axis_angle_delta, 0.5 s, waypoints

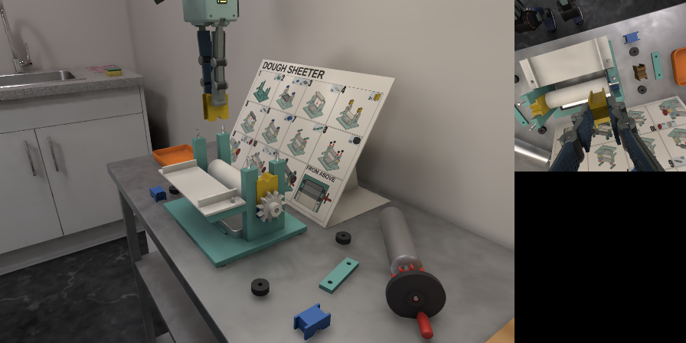R 475 219 1042, -1 -1 -100, -1 100 -1, 22. Base. Camera 186 -389 1171, 49 78 -40, 84 -54 -2

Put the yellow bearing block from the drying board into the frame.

position: 0.2 3.3 -3.7; rotation: 0.81 -0.58 0.08 0.4; gripper: 0.0
base: 0.0 0.0 0.0
